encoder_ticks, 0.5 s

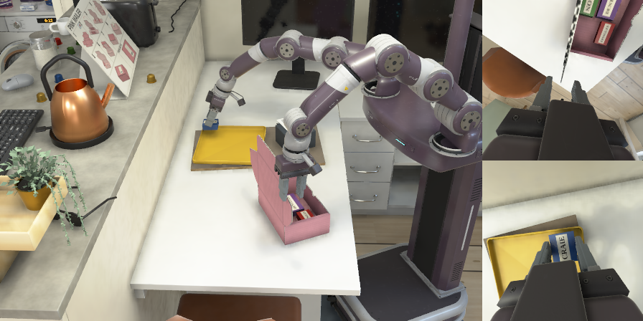R joints 42 86 -12 53 14 31 -28, 553 -594 86, 38 -17 -91, -42 -91 0, 49. L joints -6 44 0 87 -1 45 -84, 541 148 229, 9 -1 -100, -100 0 -9, 40. Torso joints 710. Base. Camera 1055 1250 1164, -27 -79 -56, -93 35 -5
2526,3031,1906,2648,2213,2401,1725,49,1982,2546,2052,3034,2041,2557,1093,40,710,0,0,2048

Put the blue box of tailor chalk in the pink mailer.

2419,2779,1978,2993,2187,2345,1788,39,1982,2546,2052,3034,2041,2556,1094,40,710,0,0,2048
